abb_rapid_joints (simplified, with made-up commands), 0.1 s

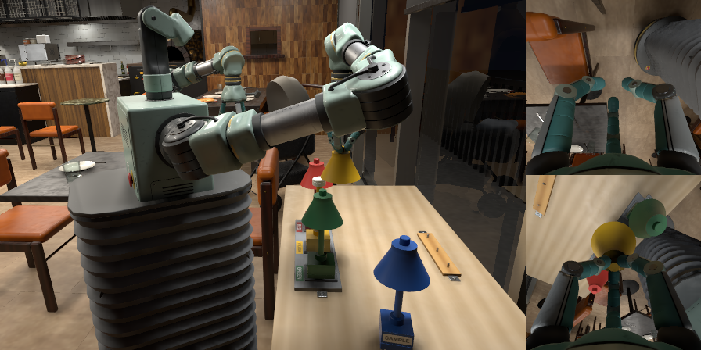R joints 112 43 -82 111 -115 132 47, 419 -197 325, 1 0 -100, -93 38 0, 12, tips 0 -13 146, 12 7 146, -13 8 146. L joints 127 73 -103 120 -117 132 -91, 354 379 289, 0 0 -100, -2 -100 0, 29, tips 0 23 146, 20 -11 146, -19 -11 146. Torso joints 326. Base. Camera -130 -935 559, 39 86 -32, 91 -42 -3
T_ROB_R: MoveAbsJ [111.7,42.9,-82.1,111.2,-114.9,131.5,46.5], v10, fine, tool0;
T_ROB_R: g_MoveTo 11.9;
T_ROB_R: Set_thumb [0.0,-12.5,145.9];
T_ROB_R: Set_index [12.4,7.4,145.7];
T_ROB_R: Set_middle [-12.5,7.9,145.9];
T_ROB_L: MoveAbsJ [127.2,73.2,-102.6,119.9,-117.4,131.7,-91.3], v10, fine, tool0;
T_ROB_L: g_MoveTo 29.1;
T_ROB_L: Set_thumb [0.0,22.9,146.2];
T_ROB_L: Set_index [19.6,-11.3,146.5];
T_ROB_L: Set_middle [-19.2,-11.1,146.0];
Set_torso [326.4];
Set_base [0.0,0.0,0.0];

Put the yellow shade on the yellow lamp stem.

T_ROB_R: MoveAbsJ [110.6,36.3,-77.9,112.2,-112.7,131.7,55.2], v300, fine, tool0;
T_ROB_R: g_MoveTo 0.0;
T_ROB_R: Set_thumb [0.0,2.8,138.0];
T_ROB_R: Set_index [-6.6,-3.3,133.5];
T_ROB_R: Set_middle [6.5,-3.8,133.6];
T_ROB_L: g_MoveTo 29.0;
T_ROB_L: Set_thumb [0.0,23.4,146.2];
T_ROB_L: Set_index [19.6,-11.3,146.4];
T_ROB_L: Set_middle [-19.2,-11.2,146.0];
Set_base [-0.1,-0.1,0.0];
